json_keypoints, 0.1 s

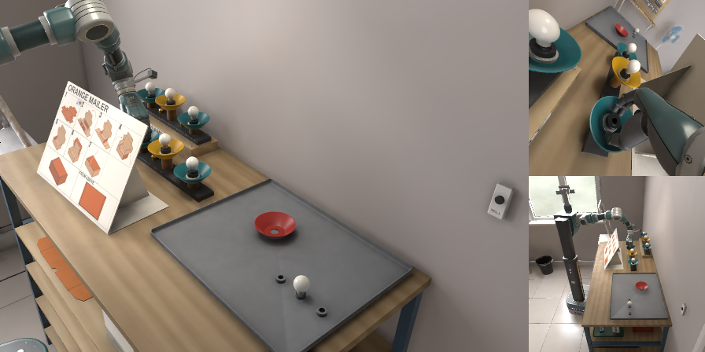R 182 -624 75, 0 1 -100, -99 -11 0, 40, tips 15 19 125, 24 74 126, 6 74 125, -10 40 66, -21 39 60. Base. Camera -1243 -321 787, 76 -40 -52, -45 -89 3
{"arm": {"points": [181.9, -625.2, 195.0, 211.9, -620.8, 75.1, 152.4, -627.3, 74.9], "thumb": [15.5, 19.2, 124.9], "index": [23.6, 74.1, 125.9], "middle": [6.4, 73.9, 125.2], "ring": [-9.9, 40.1, 66.0], "little": [-21.0, 39.1, 59.9]}, "base": [0.0, 0.0, 0.000]}

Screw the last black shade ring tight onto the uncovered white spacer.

{"arm": {"points": [181.8, -624.4, 195.5, 206.0, -608.1, 75.6, 157.0, -638.4, 75.4], "thumb": [15.5, 22.2, 123.9], "index": [23.6, 72.0, 124.9], "middle": [6.4, 73.3, 125.5], "little": [-20.6, 39.2, 60.1]}, "base": [0.0, -0.1, 0.000]}
